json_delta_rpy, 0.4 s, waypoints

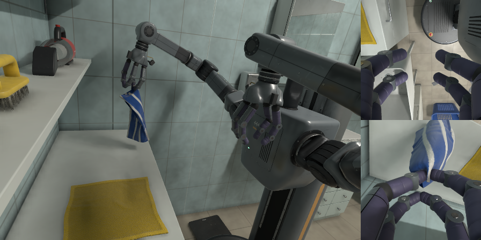R 594 -451 1220, 27 3 -96, -38 92 -8, 0, tips 22 3 173, 22 22 174, -22 4 177, -22 -8 177. L 260 90 1188, 4 0 -100, -100 8 -4, 46, tips 22 32 176, 22 -32 176, -22 -32 176, -22 33 176. Camera 690 588 1445, -32 -88 -35, -95 30 11

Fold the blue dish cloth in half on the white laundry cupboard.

{"right": {"position": {"x": 3.4, "y": -8.5, "z": 58.3}, "rotation": {"roll": 4.2, "pitch": -2.4, "yaw": -16.2}, "thumb": {"thumb_x": 0.3, "thumb_y": 18.7, "thumb_z": -11.9}, "index": {"index_x": 0.0, "index_y": -29.9, "index_z": -12.9}, "middle": {"middle_x": 0.0, "middle_y": -37.5, "middle_z": -23.9}, "ring": {"ring_x": 0.0, "ring_y": 36.9, "ring_z": -22.9}}, "left": {"position": {"x": 0.0, "y": 0.4, "z": 0.0}, "thumb": {"thumb_x": 0.0, "thumb_y": 0.4, "thumb_z": 0.8}, "index": {"index_x": 0.0, "index_y": 0.1, "index_z": 0.1}, "middle": {"middle_x": 0.0, "middle_y": -0.3, "middle_z": 0.2}, "ring": {"ring_x": 0.0, "ring_y": 0.2, "ring_z": -0.1}}}
